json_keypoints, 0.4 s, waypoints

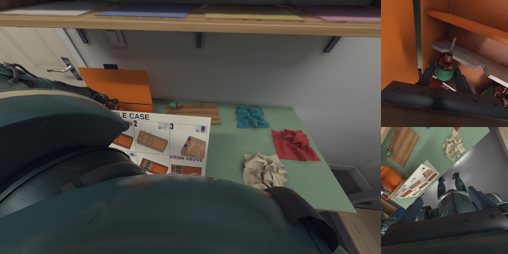R 287 24 602, 0 0 -100, 0 -100 0, 110. L 273 797 42, 24 46 -85, -78 -43 -45, 46. Base. Head 35 50. Camera 92 44 573, 53 37 -77, 57 -82 0
{"right": {"points": [286.9, 24.1, 721.6, 286.9, 89.1, 601.7, 287.0, -40.9, 601.6]}, "left": {"points": [244.1, 741.5, 144.1, 247.1, 782.9, 26.8, 298.5, 811.6, 56.8]}, "base": [0.0, 0.0, 0.000], "head": [0.613, 0.873]}

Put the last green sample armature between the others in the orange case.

{"right": {"points": [286.9, 24.2, 721.7, 286.9, 89.3, 601.8, 286.9, -40.7, 601.7]}, "left": {"points": [233.0, 724.7, 193.6, 235.9, 766.1, 76.2, 287.4, 795.0, 106.4]}, "base": [-0.1, 0.0, 0.000], "head": [0.610, 0.873]}
